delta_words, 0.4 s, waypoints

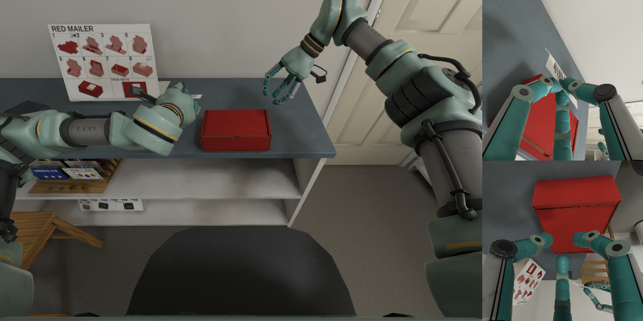R 104 307 547, -50 87 3, -49 -25 -83, 30, tips 0 -23 146, 20 11 147, -20 11 147. L -156 280 480, -1 29 96, 0 -96 29, 0, tips 0 8 146, 6 -4 146, -5 -3 146. Base. Head 0 49. Camera 1266, 0 75 66, 100 0 0

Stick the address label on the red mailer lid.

R right 1 open 1t500500500i500500500m500500500 L right 158 down 4 near 11 tipnear 1 ccw 1 open 10t500484491i481511486m520512485 B500500500
